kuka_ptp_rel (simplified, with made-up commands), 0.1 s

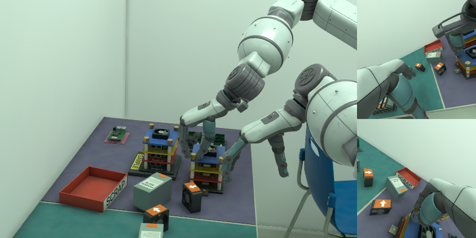R joints -21 129 39 117 56 -55 94, 747 -285 120, 5 -1 -100, 96 -27 5, 2, tips 21 41 153, 24 74 155, 9 54 93. L joints 119 29 -83 123 54 -98 90, 640 -50 179, 0 0 -100, -100 0 0, 119, tips 22 14 152, 30 -130 154, 6 -130 154. Torso joints 367. Camera 1000 915 695, -15 -92 -36, -99 15 5

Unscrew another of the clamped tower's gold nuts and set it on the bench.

R: PTP_REL {A1 0.30, A2 -0.52, A3 -0.23, A4 0.01, A5 -0.01, A6 1.43, A7 -2.04}
R: GRIP(0.0)
R: SET_thumb({thumb_x 0.0, thumb_y 5.8, thumb_z -1.9})
R: SET_index({index_x 1.7, index_y -6.2, index_z -2.5})
R: SET_middle({middle_x 0.0, middle_y -0.4, middle_z -2.6})
